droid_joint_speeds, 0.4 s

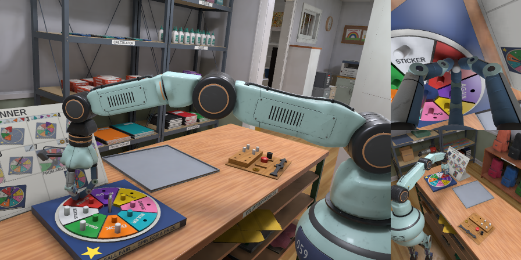R joints 23 69 34 2 69 91, 652 -281 52, 4 -2 -100, -41 -91 0, 7, tips 0 -12 146, 11 7 146, -9 6 146. Torso joints 305. Base. Camera 570 582 502, -26 -93 -27, -97 24 10

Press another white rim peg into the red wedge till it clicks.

[0.00, 0.02, -0.04, 0.00, 0.02, 0.00, 0.90, 0.000, -0.066, 0.033, 0.074, 0.046, 0.051, -0.075, 0.045, 0.054, 0.000, 0.000, 0.000, 0.000]
